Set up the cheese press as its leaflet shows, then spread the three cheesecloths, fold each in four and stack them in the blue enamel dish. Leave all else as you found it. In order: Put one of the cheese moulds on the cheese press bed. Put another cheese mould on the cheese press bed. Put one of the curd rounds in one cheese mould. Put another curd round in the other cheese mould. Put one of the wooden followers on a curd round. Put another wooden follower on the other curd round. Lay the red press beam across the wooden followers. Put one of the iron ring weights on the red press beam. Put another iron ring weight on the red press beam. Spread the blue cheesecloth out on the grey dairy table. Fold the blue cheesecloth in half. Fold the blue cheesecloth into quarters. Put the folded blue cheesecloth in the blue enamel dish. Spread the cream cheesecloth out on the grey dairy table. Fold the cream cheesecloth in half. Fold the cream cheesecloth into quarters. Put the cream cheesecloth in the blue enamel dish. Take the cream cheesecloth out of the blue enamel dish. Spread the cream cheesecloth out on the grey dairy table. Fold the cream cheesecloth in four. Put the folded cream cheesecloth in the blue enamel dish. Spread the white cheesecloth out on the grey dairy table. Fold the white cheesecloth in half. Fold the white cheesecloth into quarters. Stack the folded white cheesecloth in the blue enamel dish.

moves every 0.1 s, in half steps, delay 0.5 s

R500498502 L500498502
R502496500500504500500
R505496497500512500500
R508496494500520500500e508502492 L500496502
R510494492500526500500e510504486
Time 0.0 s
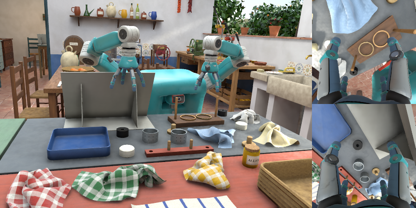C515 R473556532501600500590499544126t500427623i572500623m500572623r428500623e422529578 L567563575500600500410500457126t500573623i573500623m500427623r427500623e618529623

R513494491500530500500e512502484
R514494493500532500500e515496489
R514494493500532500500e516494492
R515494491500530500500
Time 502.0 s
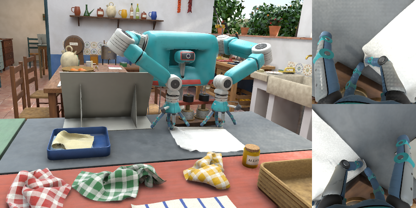C515 R523607546500600500476500597022t500481623i592500612m500517622r410500614e463513543 L582607560500600500520500402022t500519623i591500612m500484624r410500614e637522594

hold
Lm500497501
R500494502t500498500m500502500 L498494501t500502500i500500501m500495501
R500488502 L500486502m500494501
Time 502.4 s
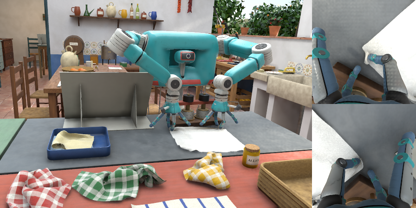C515 R523607546500600500476500597029t500479623i595500610m500522623r406500611e463513543 L582607560500600500520500402027t500521623i596500608m500481622r406500611e637522594

R498478500 L500476500m500494501
R499470498 L502468499m500495501
R499464496 L503462497m500500499
R498464491 L505462489m500502499
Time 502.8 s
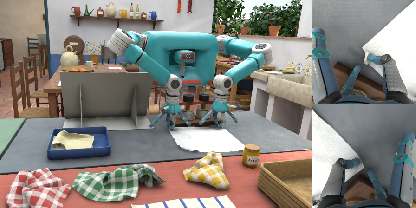C515 R523607546500600500476500597029t500479623i595500610m500521623r407500611e463513543 L582607560500600500520500402027t500521623i596500608m500480623r404500609e637522594

R499468485 L507468481
R503478478 L509480471502498500500i500500499
R508486469 L511488466m500501500
R507490465 L509494465500498500500i501500499
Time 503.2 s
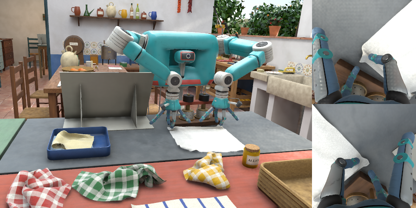C515 R522602545500600500476500597032t500477623i595500610m500523623r407500611e461509543 L582601560500600500520500402034t500523623i596500609m500475624r404500608e638518594

R506492467 L509494465
R506494468 L509492465
R506494467 L511492466500498500500
R509494465 L511494464
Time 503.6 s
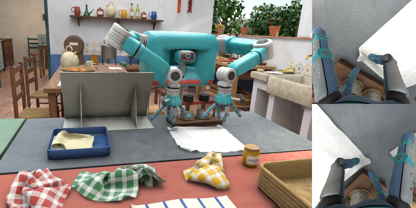C515 R523597540500600500476500597032t500477623i595500610m500523623r407500611e461507543 L584597554500600501521501402032t500523623i595500609m500477623r404500608e638516594

R508494467 L509494463
R506494467 L509494465498498500500
R506494468 L510492467
R505494470 L508492469
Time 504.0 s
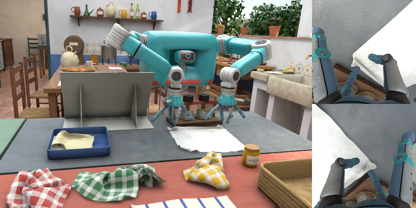C515 R524596533500600501476500597032t500477623i595500610m500523623r407500611e462507543 L586596546500600501522501402032t500523623i597500608m500477623r404500608e635517593

R506494475 L507494473
R505494481 L505496479500498500500
R503496488 L505496487
R499496496
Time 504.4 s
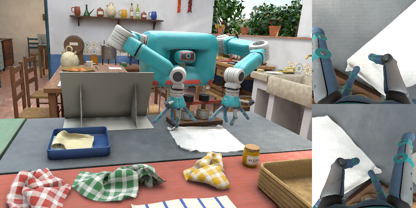C515 R526595525500600501476499597032t500477623i595500610m500523623r407500611e464509543 L588595538500600500523500403032t500523623i597500608m500477623r404500608e631519591

hold
hold
hold
R504500493500508502500t500502499i501500499m500498499r497500497
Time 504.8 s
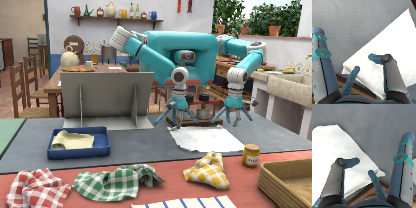C515 R527595521500600501476499597032t500477623i595500610m500523623r407500611e466510543 L589595533500600500524500403032t500523623i597500608m500477623r404500608e628520590

R508502483500516502500t500505498i500500499m500492497r499500499
R512506476500524500500t500502499i501500499m500497499r497500498
R513506470498528500500t500504499i501500499m500494498r499500499
R514506466498530500500t500498501i503500497m500503501r497500497
R516506467500532500500m500503502
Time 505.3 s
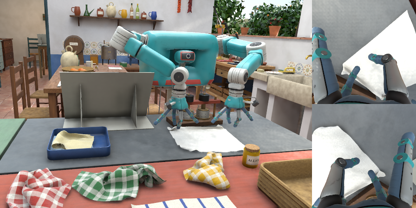C515 R527595520500600501477500597032t500477623i595500610m500523623r407500611e466510543 L589594533500600500524500403032t500523623i597500608m500477623r404500608e628520590

R516508467500532500500m500504502
R514508466498530500500i502500498
R514506466498530500500
R514506468500532500500i502500498
